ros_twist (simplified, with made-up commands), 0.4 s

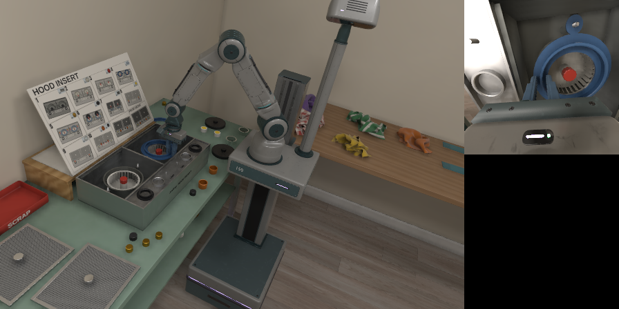R 232 -379 929, 1 -2 -100, -1 -100 2, 18. Base. Camera 1362 277 1834, -79 -26 -56, -41 90 16

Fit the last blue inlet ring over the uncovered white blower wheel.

twist: {linear: {x: -0.006, y: -0.004, z: 0.051}, angular: {x: 0.05, y: 0.02, z: -0.02}}
gripper: {position: 0.018}
cmd_vel: {linear: {x: 0.000, y: 0.000}, angular: {z: 0.000}}
